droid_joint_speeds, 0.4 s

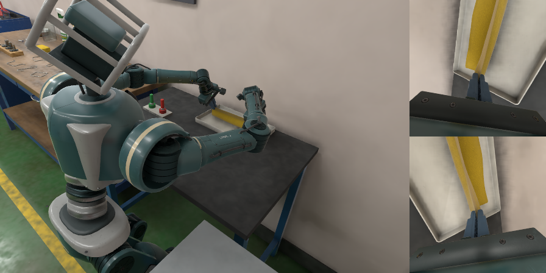R joints 82 19 -81 57 62 -68 129, 697 -147 75, 48 0 -88, 88 2 48, 3. L joints 85 15 -89 56 -114 66 -44, 692 109 70, 47 0 -88, -88 -1 -47, 2. Torso joints 372. Base. Camera -273 -616 710, 64 51 -57, 65 -76 4

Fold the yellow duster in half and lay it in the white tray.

[-0.11, 0.17, -0.12, 0.36, 0.00, -0.03, 0.23, 0.96, -0.12, 0.16, -0.06, 0.38, -0.04, 0.05, 0.22, 1.00, 0.000, 0.000, 0.000, 0.000]
